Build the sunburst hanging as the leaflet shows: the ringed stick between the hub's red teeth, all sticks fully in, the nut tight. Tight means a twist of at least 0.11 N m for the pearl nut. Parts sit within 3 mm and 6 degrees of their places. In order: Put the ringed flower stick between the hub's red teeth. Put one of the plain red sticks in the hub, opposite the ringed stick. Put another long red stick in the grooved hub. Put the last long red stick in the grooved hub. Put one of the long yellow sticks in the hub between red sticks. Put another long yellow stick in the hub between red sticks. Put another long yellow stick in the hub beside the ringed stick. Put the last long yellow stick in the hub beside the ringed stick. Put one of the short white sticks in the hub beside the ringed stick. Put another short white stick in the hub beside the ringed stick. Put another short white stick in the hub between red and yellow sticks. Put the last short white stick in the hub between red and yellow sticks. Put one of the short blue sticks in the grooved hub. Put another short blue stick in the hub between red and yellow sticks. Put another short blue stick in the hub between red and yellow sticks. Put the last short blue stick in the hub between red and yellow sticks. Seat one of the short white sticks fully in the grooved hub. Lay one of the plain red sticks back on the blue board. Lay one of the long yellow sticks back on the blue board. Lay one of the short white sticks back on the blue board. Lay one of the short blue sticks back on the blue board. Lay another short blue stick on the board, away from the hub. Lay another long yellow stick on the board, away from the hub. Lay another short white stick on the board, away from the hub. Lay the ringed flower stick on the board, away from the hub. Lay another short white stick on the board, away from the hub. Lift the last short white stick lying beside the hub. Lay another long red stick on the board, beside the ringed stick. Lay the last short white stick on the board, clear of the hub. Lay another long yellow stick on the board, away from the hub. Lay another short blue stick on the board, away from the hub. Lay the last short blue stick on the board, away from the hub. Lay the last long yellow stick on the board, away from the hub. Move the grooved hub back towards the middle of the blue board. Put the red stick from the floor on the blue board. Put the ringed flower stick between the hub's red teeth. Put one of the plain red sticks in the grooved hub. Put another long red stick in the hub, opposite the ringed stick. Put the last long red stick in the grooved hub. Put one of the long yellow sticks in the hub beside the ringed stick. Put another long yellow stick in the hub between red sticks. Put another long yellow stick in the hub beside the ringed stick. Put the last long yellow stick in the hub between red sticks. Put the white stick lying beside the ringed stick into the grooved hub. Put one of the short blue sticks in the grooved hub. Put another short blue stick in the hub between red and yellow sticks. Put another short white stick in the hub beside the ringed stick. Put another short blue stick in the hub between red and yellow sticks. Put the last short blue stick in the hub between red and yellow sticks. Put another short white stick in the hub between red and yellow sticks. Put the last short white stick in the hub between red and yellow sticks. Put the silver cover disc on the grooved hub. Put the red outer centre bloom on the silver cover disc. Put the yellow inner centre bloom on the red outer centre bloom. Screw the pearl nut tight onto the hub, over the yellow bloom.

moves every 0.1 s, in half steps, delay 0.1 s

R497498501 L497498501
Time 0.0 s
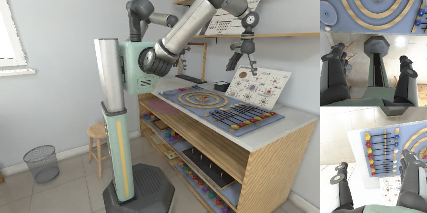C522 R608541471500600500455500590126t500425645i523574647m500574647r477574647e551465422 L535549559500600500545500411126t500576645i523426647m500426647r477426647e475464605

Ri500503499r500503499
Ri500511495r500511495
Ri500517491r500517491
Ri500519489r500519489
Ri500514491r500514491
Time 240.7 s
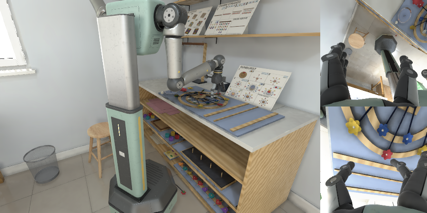C522 R601596538504600504568494573083t500445645i523603629m500545646r477601631e525564491 L447498639500600500584500446126t500576645i523426647m500426647r477426647e378424610

R522522543504530495500t500509499m500488500
R518522536503526496500t500509500m500488500
R515522528503522496500t500509500m500488500
R513520525503518496500t500509500m500488500
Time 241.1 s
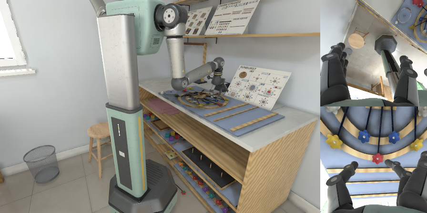C522 R606602548508600505583490554057t500455645i523603629m500530647r477601631e530563493 L447498639500600500584500446126t500576645i523426647m500426647r477426647e378424610

R510520520503516496500t500509500m500488500
R506514512502510499500t500510500m500490500
R502504504502504499500t500511500m500495500
Rt500512500m500496500
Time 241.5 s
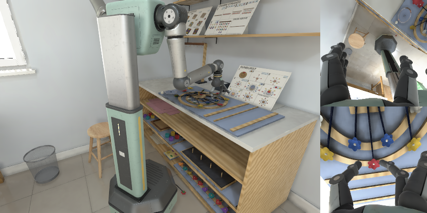C522 R608605552510599505587489547037t500464645i523603629m500519647r477601631e531563494 L447498639500600500584500446126t500576645i523426647m500426647r477426647e378424609

Rt500512500m500498500
Rt500512500
Rt500502499m500497499
Rt500501500m500499500
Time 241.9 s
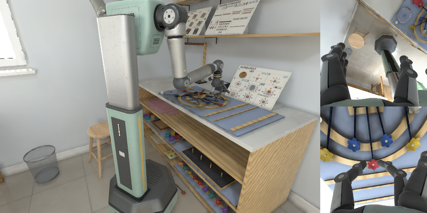C522 R608605552510599505587488547022t500477645i523603629m500516647r477601631e531563494 L446498639500600500584500446126t500576645i523426647m500426647r477426647e378424609

Rt500502500m500501500
R499502498t500504500m500501500
R499512498t500505500
R499522498t500501500m500498500
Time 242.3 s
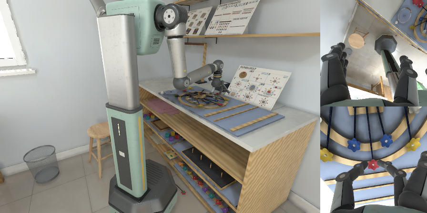C522 R608606552510599506587488547019t500479645i523603629m500516646r477601631e531563494 L447498639500600500584500446126t500576645i523426647m500426647r477426647e378424609

R499526498t500503499i500497503m500493498r500500499
R499528498t500501500i500500501m500501500r500502498
R499524498
R500518496t500501500i500501499m500504501
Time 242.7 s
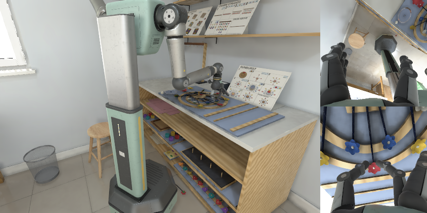C522 R608612552510599505587489547016t500481644i523602630m500515646r477600632e530563494 L447498639500600500584500446126t500576645i523426647m500426647r477426647e378424609

hold
Rt500501500
Rr500503497
hold
